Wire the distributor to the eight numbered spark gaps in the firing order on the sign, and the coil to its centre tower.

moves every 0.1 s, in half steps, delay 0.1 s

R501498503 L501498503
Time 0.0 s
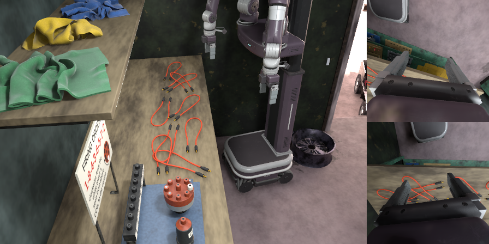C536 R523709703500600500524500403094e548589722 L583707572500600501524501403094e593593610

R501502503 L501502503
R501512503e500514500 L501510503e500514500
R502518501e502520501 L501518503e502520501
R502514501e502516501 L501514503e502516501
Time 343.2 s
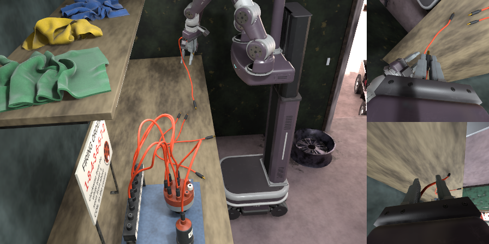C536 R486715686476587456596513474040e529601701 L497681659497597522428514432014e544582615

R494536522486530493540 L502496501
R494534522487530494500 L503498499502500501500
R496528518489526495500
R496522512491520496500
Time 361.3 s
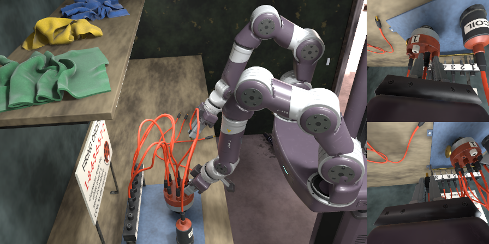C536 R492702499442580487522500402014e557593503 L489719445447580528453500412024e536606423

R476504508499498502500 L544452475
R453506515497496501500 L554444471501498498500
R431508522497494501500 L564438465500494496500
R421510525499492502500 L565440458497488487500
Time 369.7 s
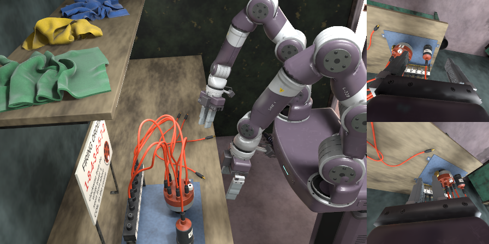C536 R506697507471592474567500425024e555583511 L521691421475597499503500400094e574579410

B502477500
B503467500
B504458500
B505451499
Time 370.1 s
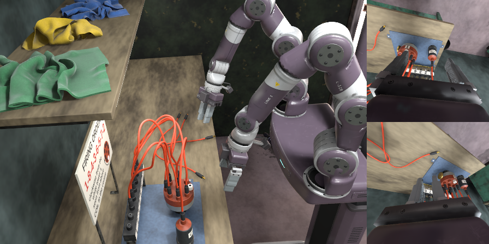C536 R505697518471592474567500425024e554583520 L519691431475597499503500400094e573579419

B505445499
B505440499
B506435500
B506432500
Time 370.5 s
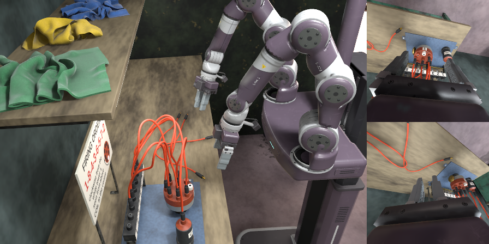C536 R502697542471592474566500425024e551583543 L516691456475597499503500400094e570579442

L501498503 B506430499
B506430499
B507431499
B506434500
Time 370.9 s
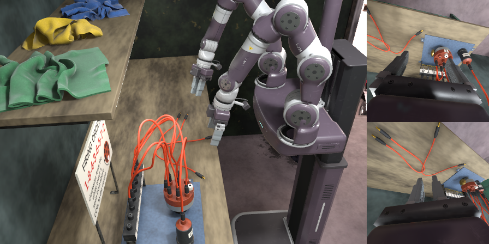C536 R498697573471592474566500425024e548583572 L512691487475597499503500400094e566579471

B506438500
B505444499
B504450499
B504457500
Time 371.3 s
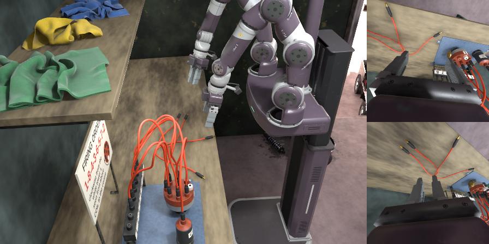C536 R495697599471592474566500425024e544583599 L509691513475597499503500400094e563579498

B503465500
B502474499
B501484500
hold
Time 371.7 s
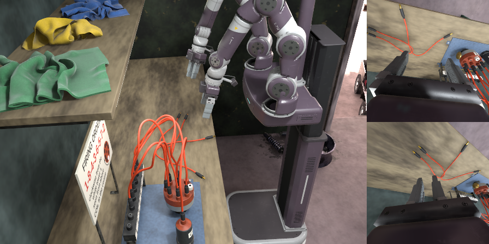C536 R494697613471592474566499425024e543583615 L508691527475597499503500400094e561579514

hold
hold
hold
hold
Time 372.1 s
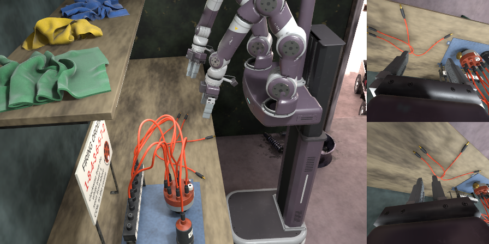C536 R494697612471592474566500425024e543583616 L508691526475597499503500400094e561579515

hold
hold
hold
hold
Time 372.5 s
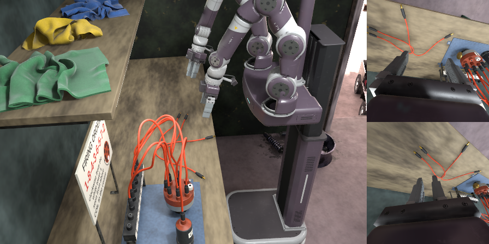C536 R494697613471592474566500425024e543583616 L508691527475597499503500400094e561579515

R493510488499500502482 L493508501498506499460
R482524478499498502500 L483516503495514497460
R468540466499496502500 L469528505493522496460
R456552454498496504500 L458538508491528496462
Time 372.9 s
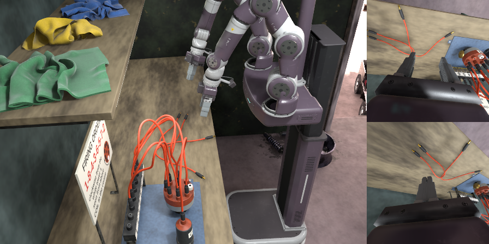C536 R491701610471592474567500426001e540585616 L505693527476597498496497400054e558580516

R451560447497498505500 L454544508489532495500
R450562444497500505500 L452544507489534495500
R450564442497502505500 L452544507492534494500
R449564441 L454544508492536494500
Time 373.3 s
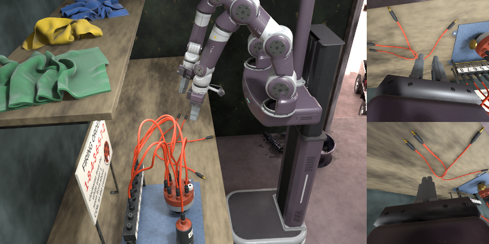C536 R480714598469591472568500427001e527596612 L495703529481598497472491404023e543586520

R448564443498504504500 L453544510492536494500
R448564443498506504500 L453544510494536495500
R449564441499506502500 L453544510494536495500
R450562442499506502500 L453544510494536495500
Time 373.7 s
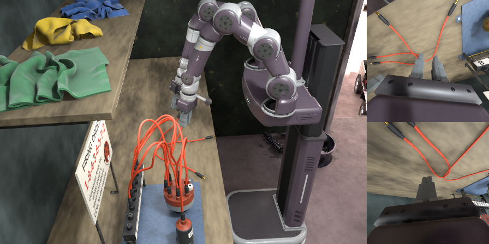C536 R469729586467590472565501424001e517611604 L484713531485599496448489416023e529595524

R451560447497508501500 L453542510496536494500
R455556451497508501500 L453542510496536494500
R464544460500506500500 L453542510498536495500
R474528472500504500500 L453542510498536495500
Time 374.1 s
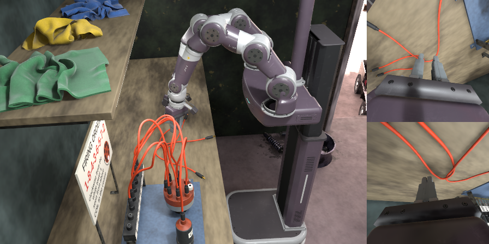C536 R459742575466590473562500421001e508625596 L474723533490599496427490433023e518606526

R487512485 L454542511499536493500
L454542511499536493500
R500498500 L454542511500536496500
L454542513500536496500
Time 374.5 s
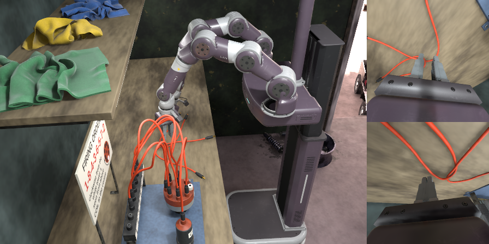C536 R456745573466590474561500421001e506630593 L464733535495600498411495455023e509619527

L454540511502534496500
L458538508503532495500
L468528506502526496500
L478520505503518499500
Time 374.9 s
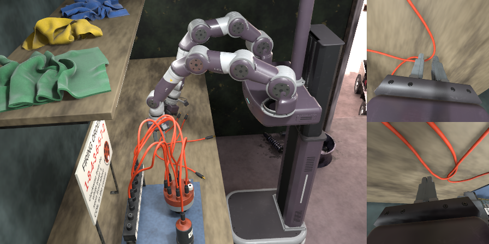C536 R456745573466590474561500421001e506630593 L454742538500600499402500478023e503633527

L489508504502510501500
hold
hold
hold
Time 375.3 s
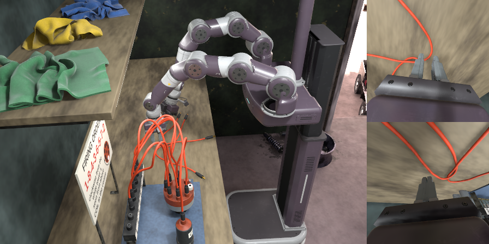C536 R456745573466590474561500421001e506630593 L452744538500600500401500484023e502639527

hold
hold
hold
R504498502
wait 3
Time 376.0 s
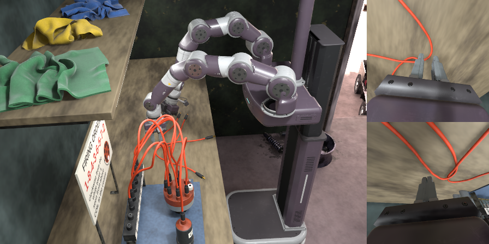C536 R456745573466590473561500421001e506630593 L452744538500600500401500484023e502638527

L496514498
L493530496
L491540496500502500500
L491540496
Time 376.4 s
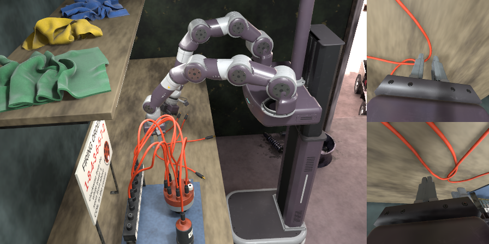C536 R456745573466590474561500421001e506630593 L450748538500600500401500484023e501642527

L493530496500502500500
L496518498
L498514499
L501514498
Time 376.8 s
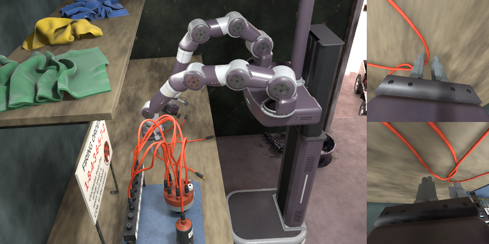C536 R456745573466590474561500421001e506630593 L449754537501600500401501485023e500650526

L503512499
L503512499
L503512499
L503510499
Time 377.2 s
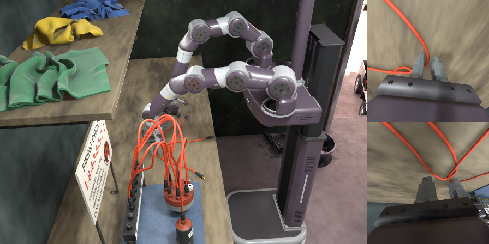C536 R456745573466590474561500421001e506630593 L449757537500600500401501485023e500654526

L503506499
L502502501
hold
hold
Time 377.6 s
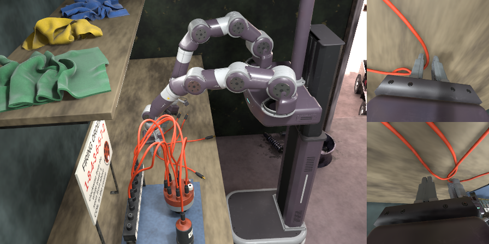C536 R456745573466590474561500421001e506630593 L449758537500600500401500485023e500655526

L502508501499502502500
L502512501
L502514501
hold
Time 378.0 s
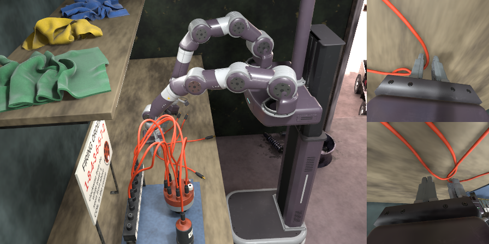C536 R456745573465590474561500421001e506630593 L449758537500600500401500486023e500656527

hold
R496516503 L502508501
R494530504 L502504501
R492532503500502500500 L502502501
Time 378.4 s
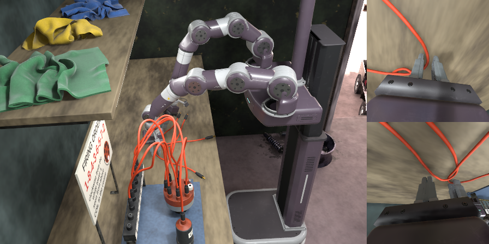C536 R456747573466590474561500421001e505631593 L449759537501600500401500486023e500656526

R494528504
R499520502
R502514501
R502512501
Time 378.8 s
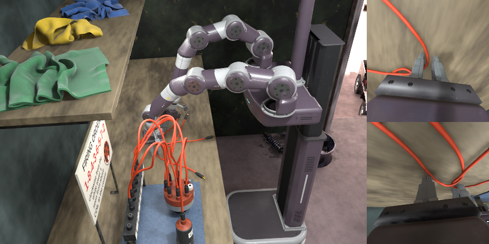C536 R454753574465590474560500420001e504637593 L449758537500600500401500486023e500655527

R502510501
R500510500
R503510499
R503506499
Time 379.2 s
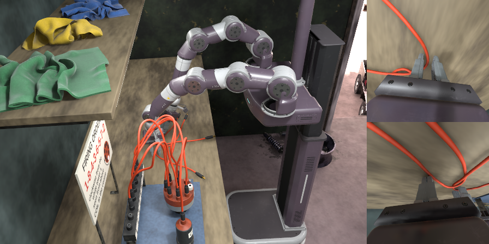C536 R454755574465590474560500420001e503640593 L449758537500600500401500486023e500655527

L502502501501500503477
hold
hold
L500504500500500500500
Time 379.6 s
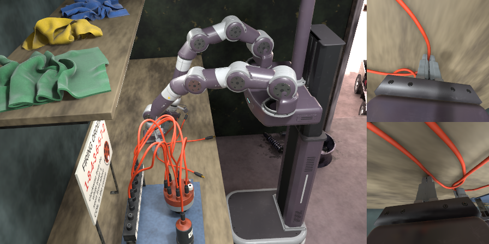C536 R454755574465590474560500420001e503640593 L449758537499600500401499486006e500655527

L500502500
hold
hold
R502508501 L501484498
R502512501 L501462498
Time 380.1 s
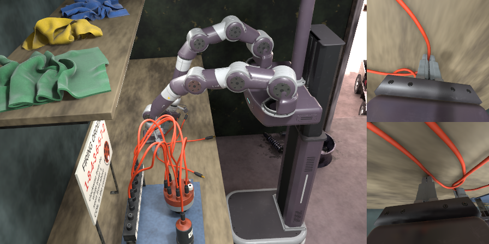C536 R454755574465590474560500420001e503640593 L449758537500600500401500486006e500655527

L503442499499502502500
L504434497499502502500
L506432496498504504500
L506430496498506508500
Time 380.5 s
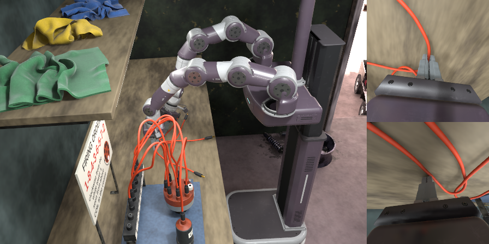C536 R454755574465590473560499420001e503640594 L449748537498600500401498487006e501644527

L508426497497506510500
R503512499502500501500 L511424496497506510500
L511422496497508510500
L511422496497508510500
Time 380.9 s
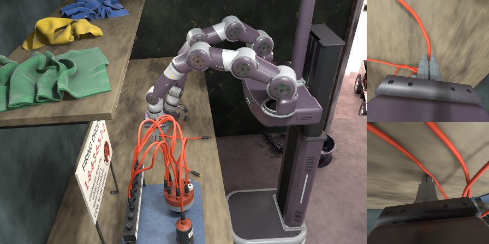C536 R454755574465590473560500420001e503640594 L451733536490600498401490491006e505628526

L509422495496508512500
L509422495496506512500
L509422495496506512500
L509420495496508512500
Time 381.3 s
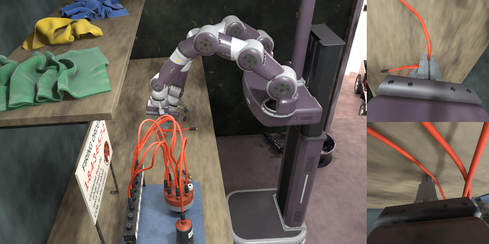C536 R454755574465590473560500420001e504640594 L453717535482598497402482497006e512612526

L511422496496508512500
L511422496496506513500
L509422495496506513500
L511422496496508512500
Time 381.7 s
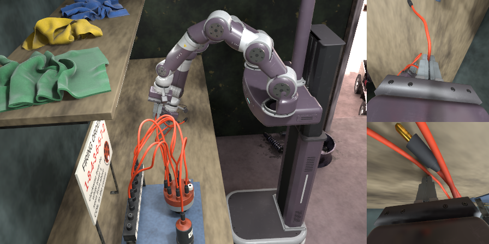C536 R454755574465590473560500420001e504640594 L455701535472596496404472502006e522600524

L511424496496508512500
L509422495496506513500
L509422495496506513500
L511422496496506512500
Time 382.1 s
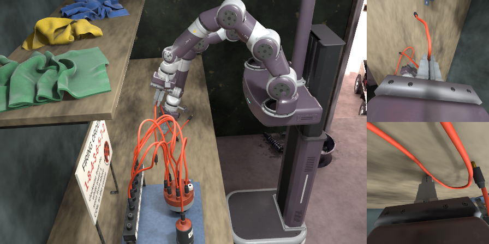C536 R454755574465590474560500420001e504640594 L457684534462592495408463509006e533590522

L513424497496508512500
L513424497498508513500
L517424497498506513500
R503508499 L523426498497506510500
